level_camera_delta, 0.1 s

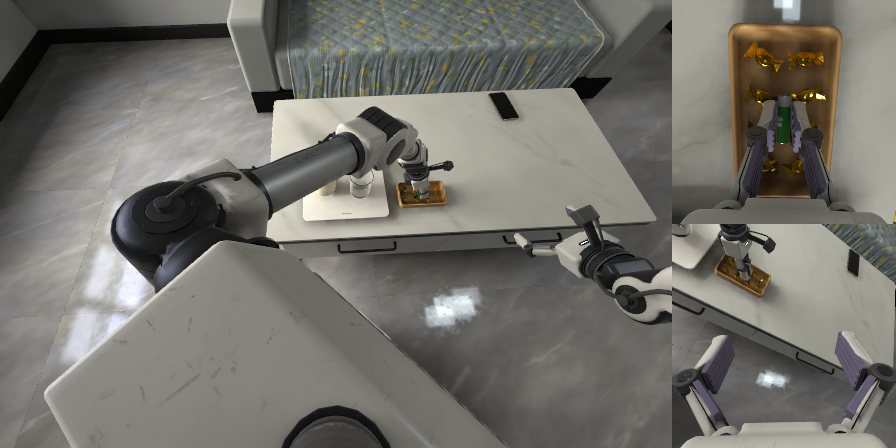R 431 512 246, -4 61 79, 82 -43 37, 96. L 311 830 527, 39 92 2, 4 0 -100, 14. Camera 1338, 0 90 43, 100 0 0

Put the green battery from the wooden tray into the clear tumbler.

R500500500500500500500 L500500500500500500486
